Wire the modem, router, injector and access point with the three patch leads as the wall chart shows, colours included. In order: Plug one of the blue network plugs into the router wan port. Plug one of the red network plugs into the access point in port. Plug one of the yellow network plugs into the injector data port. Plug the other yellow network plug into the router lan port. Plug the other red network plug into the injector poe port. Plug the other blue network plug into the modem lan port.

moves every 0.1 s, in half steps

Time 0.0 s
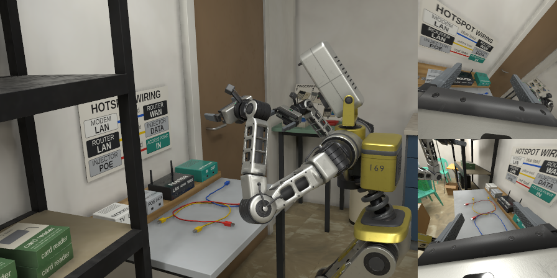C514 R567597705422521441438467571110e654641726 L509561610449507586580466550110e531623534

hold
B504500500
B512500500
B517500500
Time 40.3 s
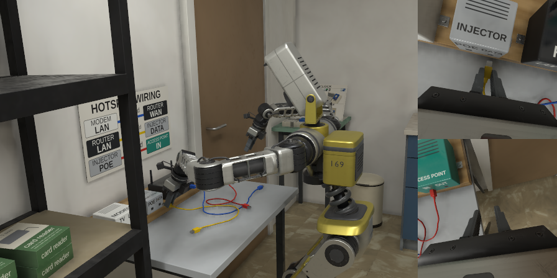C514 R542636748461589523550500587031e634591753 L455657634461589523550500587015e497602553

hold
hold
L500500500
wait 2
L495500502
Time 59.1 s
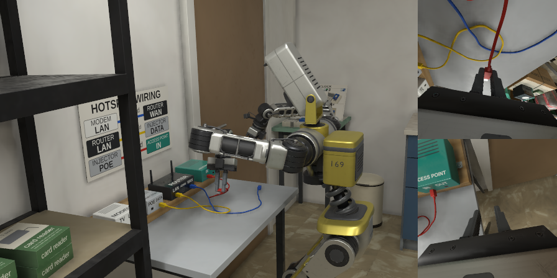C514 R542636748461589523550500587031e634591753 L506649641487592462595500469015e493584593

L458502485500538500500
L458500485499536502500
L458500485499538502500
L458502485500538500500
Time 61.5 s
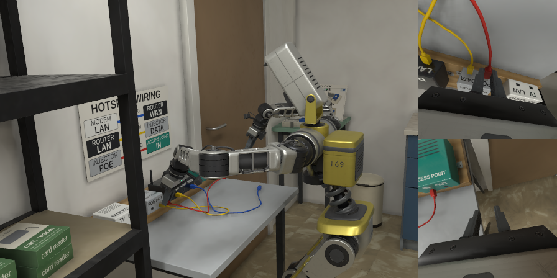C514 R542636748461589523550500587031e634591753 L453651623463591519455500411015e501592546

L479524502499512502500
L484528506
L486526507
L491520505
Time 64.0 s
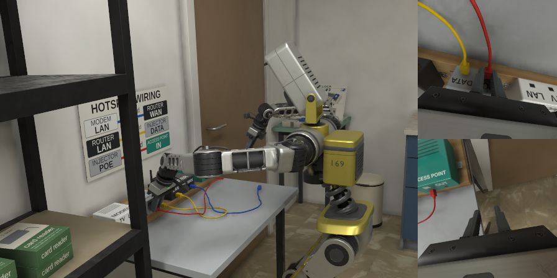C514 R542636748461589523550500587031e634591753 L442659628464591521450500414015e497594554

L508498497
L508498497500500500500
hold
hold
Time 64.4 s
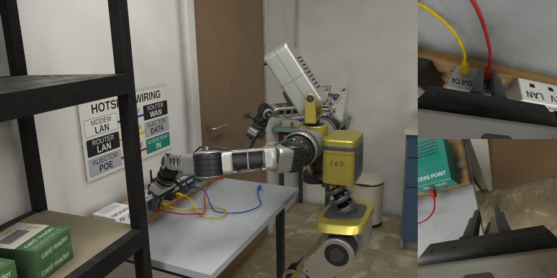C514 R542637748461589523550500587031e634591753 L442659628463590522450500413015e497594554

L508498497499500497516
hold
hold
L500500500
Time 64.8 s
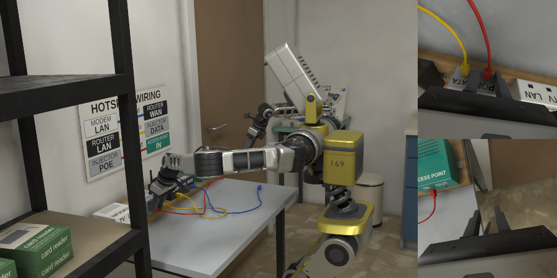C514 R542636748461589523550500587031e634590753 L444658627464591521450500413031e497593553

L503494499
L509478495
L520464496500498500500
L536454499499492497500
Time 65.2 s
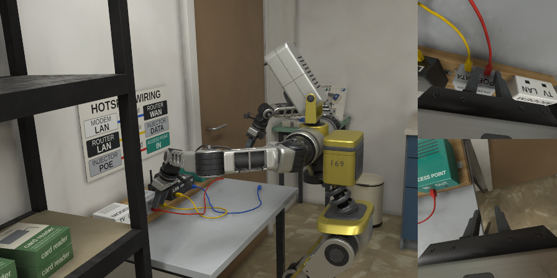C514 R542636748461589523550500587031e634590753 L447653626464591521451500413031e498592552

L549462509496482494500
L557480524494474489500
L562496537494468484500
L568504540494466484500e482482553
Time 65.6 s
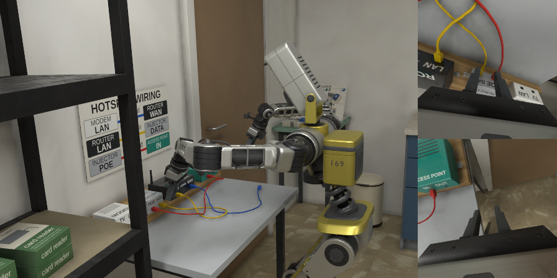C514 R542636748461589523550500587031e634590753 L459649632469594510470501405031e497589556

L569506541494466484500e484478559
L569504542497464483500
L568504544498464481500
L569504542499466482500
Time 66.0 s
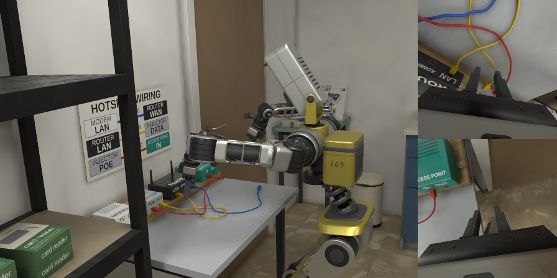C514 R542636748461589523550500587031e634591753 L474650641479598501496500400031e494585568

L569504542501466483500
L570504545501464483500
L570504545501464483500
L569504547504466482500
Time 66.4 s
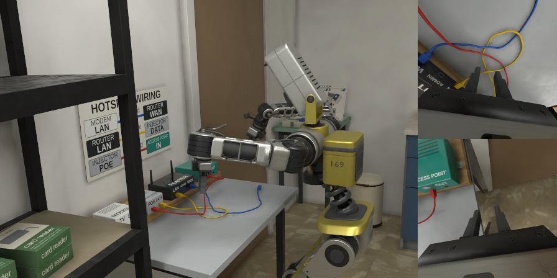C514 R542636748461589523550500587031e634591753 L490651651492600498522500403031e492585579

L567504546506466483500
L567502546507464484500e500498538
L569502547507464484500
L569502547507466484500
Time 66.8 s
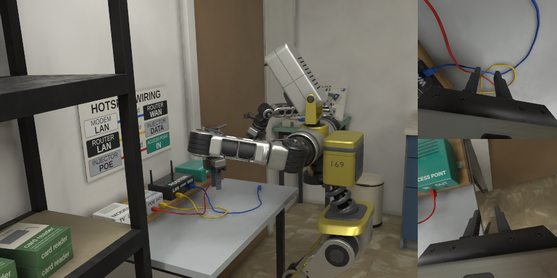C514 R542636748461589523550500587031e634591753 L502651660503600502544500410031e492586588

L568504549509466484500
L566504548510464487500
L566502548510464487500
L568502549512466488500
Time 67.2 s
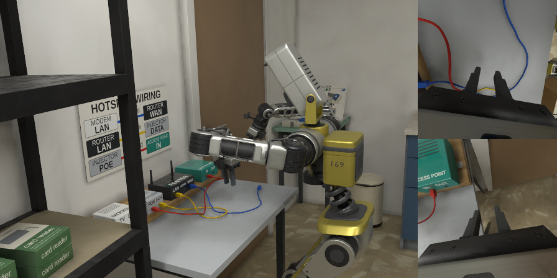C514 R542636748461589523550500587031e634591753 L519652672512599512569500427031e492587595

L568502549512466488500
L565502550514464489500
L563502551516464490500e510494535
L563502551515466491500
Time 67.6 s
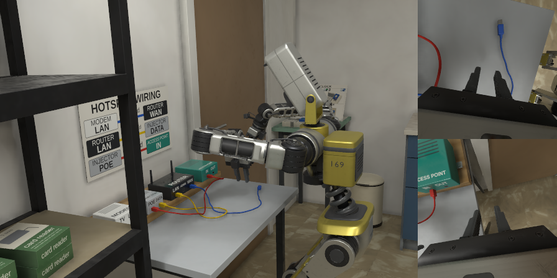C514 R542636748461589523550500587031e634591753 L533653682515596526585501448031e494588603

L563500549515466491500
L563502549515464491500
L556506545514468493500
L545510540512474497500
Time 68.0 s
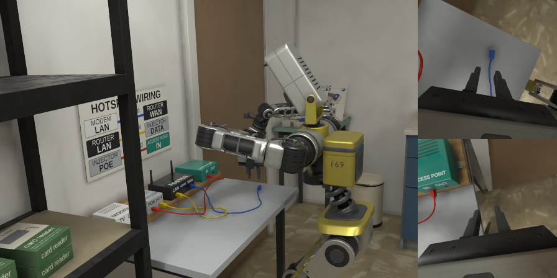C514 R542636748461589523550500587031e634591753 L546654693512592538595500470031e498587613

L531514529508484497500
L514514517505492498500
L503510508
hold
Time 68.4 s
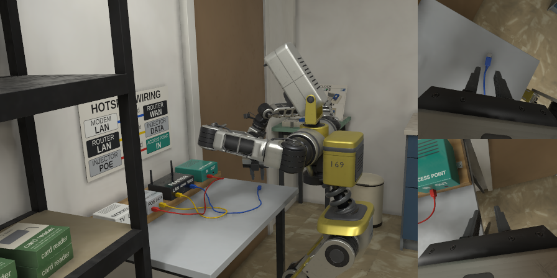C514 R542636748461589523550500587031e634591753 L549656696510590542597501475031e500588618

hold
L500500500
hold
L502506505
L505516513
L507530523
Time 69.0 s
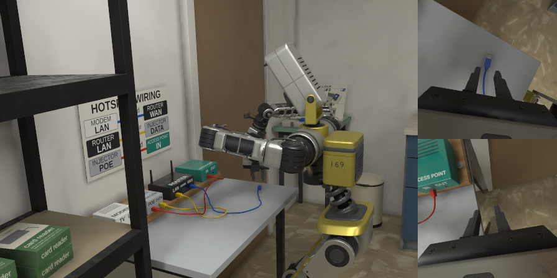C514 R542636748461589523550500587031e634591753 L550658698510590542597501475031e500590620

L508544530498500499500
L509548528
L505542518
L501530507
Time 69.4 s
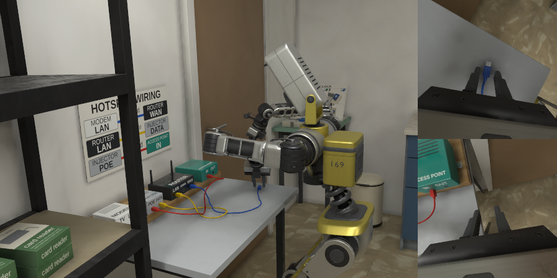C514 R542636748461589523550500587031e634591753 L551668703511591541597500475031e503596626

L500520500
L500510500
hold
hold
L498500499500500500469
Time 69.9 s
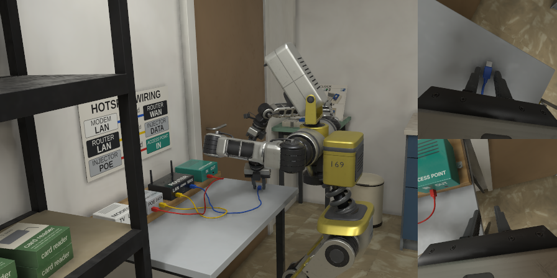C514 R542636748461589523550500587031e634591753 L551670703511590541597500475031e503598626

hold
hold
hold
hold
hold
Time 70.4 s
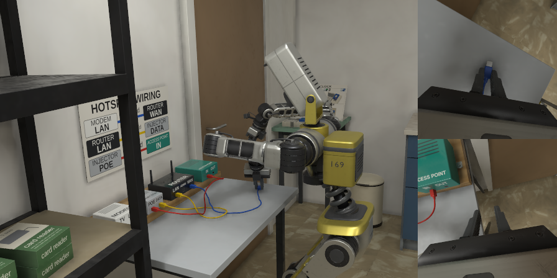C514 R542636748461589523550500587031e634591753 L551670703511590541597500475015e503598626

L500488500
L501476498500498500500
L494458493500494500500e494470489
L484442486500490500500e490456478
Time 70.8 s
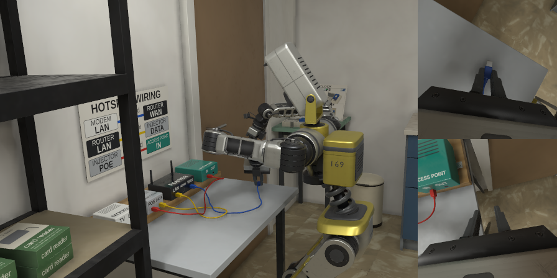C514 R542636748461589523550500587031e634591753 L550665702510590542597500477015e503594625

L468434470500486500500
L453436454500480500500
L438446443500476500500
L431462435500474500500
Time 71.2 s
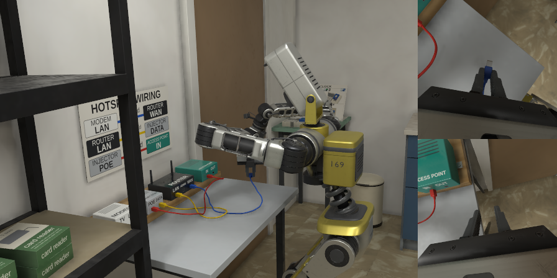C514 R542636748460589523550500587031e634591753 L539650692503590543600500494015e498585613

L424480430500474500500
L421494428500474500500e477492406
L418502425500474500500e483498402
L418504425500476500500e490500401
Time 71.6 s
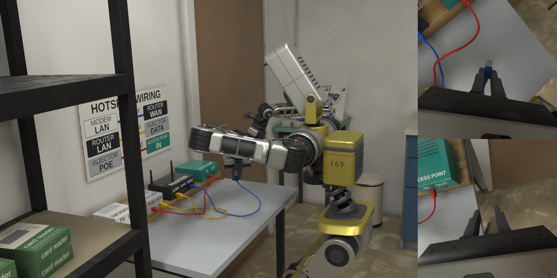C514 R542636748460589523550500587031e634591753 L521649676494590544599500513015e493583592

L418504425500476500500
L420502426500474500500
L420502424497474501500
L418502425497474501500
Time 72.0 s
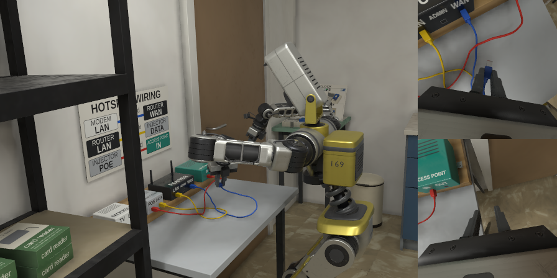C514 R542636748460589523550500587031e634591753 L504649659486590542595500532015e493585570

L418502425500474500500e522508413
L419502423500474500500e527510418
L419502423500474500500e529516427
L418502425499474502500e530516430
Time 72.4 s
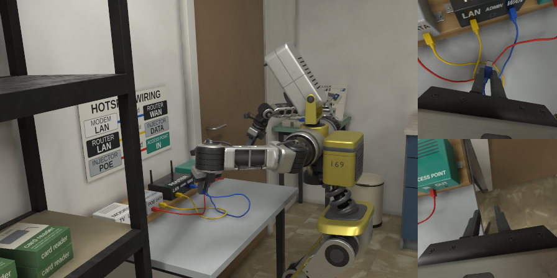C514 R542636748461589523550500587031e634591753 L486650643479590538587500550015e499588552

L418502425499474502500e530516439
L419502423500474500500e530514448
L419502423500474500500e529510456
L419502423499474502500
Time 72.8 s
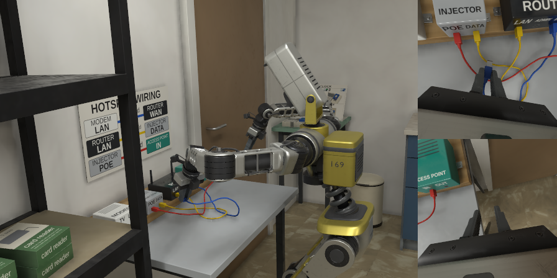C514 R542636748461589523550500587031e634591753 L468650626471590534576500565015e505591540

L419502423499474502500
L420502424500474500500
L420502424500474500500
L420502424499474502500
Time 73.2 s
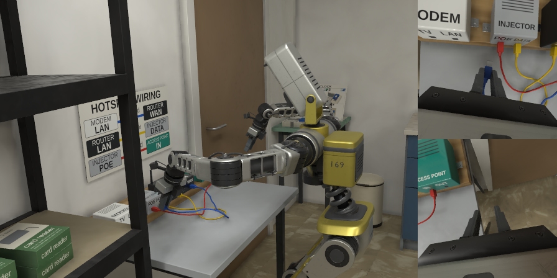C514 R542636748460589523550500587031e634591753 L453650611466590529564499577015e509594535

L424504430501476503500
L431506440501480503500
L448514461499486502500
L464522482499492502500e491496511
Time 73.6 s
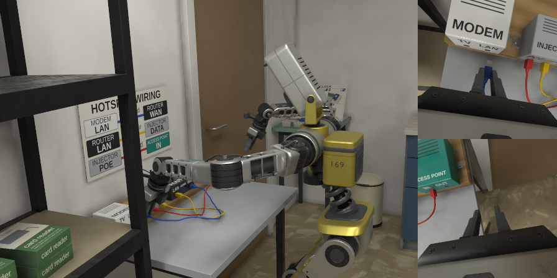C514 R542636748461589523550500587031e634591753 L438653598461589523551500586015e510595534

L477526498500496500500
L484524506
L490522507
L494512504
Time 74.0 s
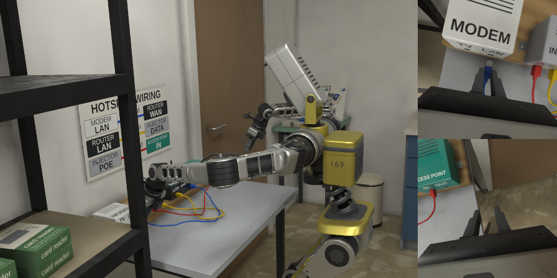C514 R542636748461589523550500587031e634591753 L434658599461589523550500587015e507595537

L497506501
hold
hold
hold
L494500504
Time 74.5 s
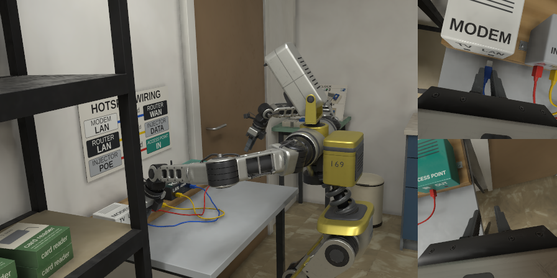C514 R542636748461589523550500587031e634591753 L434658599461589523550500587015e507595538

L488500508499500502500
L485500509
L485500509
L485500509
